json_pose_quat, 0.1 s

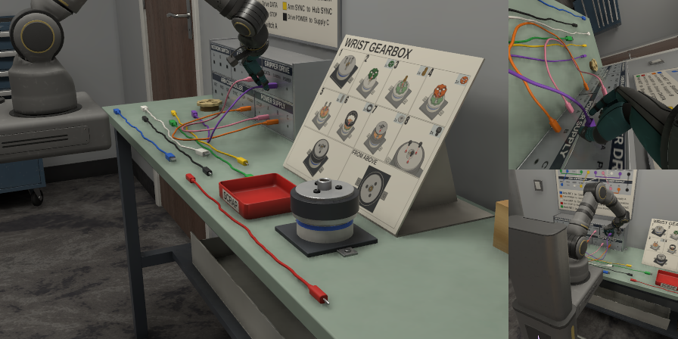R 567 17 930, 44 4 -90, 0 100 4, 15, tips 13 20 104, 13 58 105, 5 37 62. Base. Camera -57 -1496 1224, 35 89 -30, 93 -38 -4
{"arm": {"position": [0.567, 0.017, 0.930], "rotation": [0.226, 0.003, 0.974, 0.021], "gripper": 0.015, "thumb": [0.013, 0.020, 0.104], "index": [0.013, 0.058, 0.105], "middle": [0.005, 0.037, 0.062]}, "base": [0.000, 0.000, 0.000]}

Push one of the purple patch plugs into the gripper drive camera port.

{"arm": {"position": [0.564, 0.018, 0.929], "rotation": [0.225, 0.002, 0.974, 0.020]}}
